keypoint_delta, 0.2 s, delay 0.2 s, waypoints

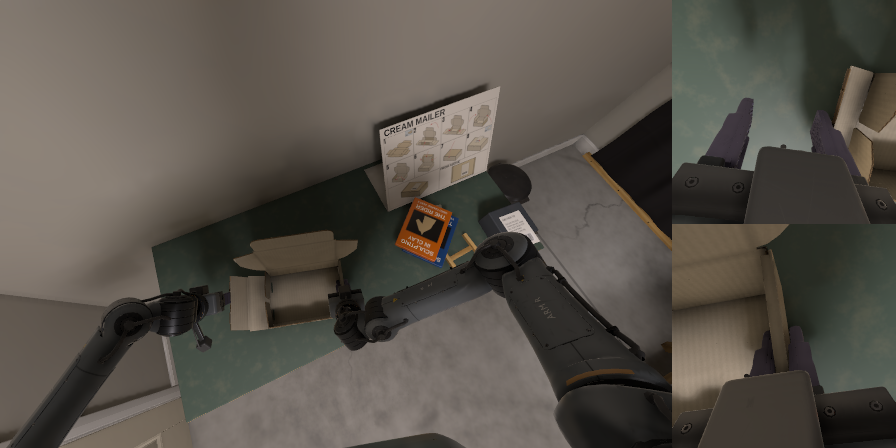R 20 854 141, -9 77 64, 99 -1 16, 13. L -334 789 91, -2 97 26, 99 -3 16, 59. Base. Head -8 68. Camera 886, 0 93 37, 100 0 0

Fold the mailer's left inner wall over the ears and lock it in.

R499503499515499503489499499 L521494503501501501493499499 B500500500 E503500
